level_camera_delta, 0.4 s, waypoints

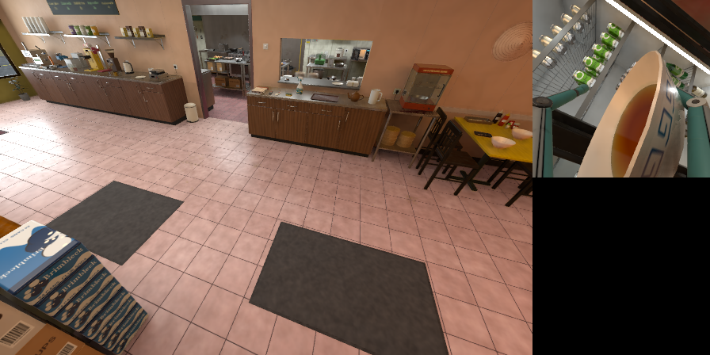R -460 817 -570, -74 6 -67, 4 100 4, 140, tips 0 -76 199, 66 38 199, -66 38 199. Base. Head -143 38. Camera 982, 0 61 79, 100 -1 0

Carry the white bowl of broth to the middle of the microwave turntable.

R500499500500500500485t500499500i493496502m507495502 B483498503
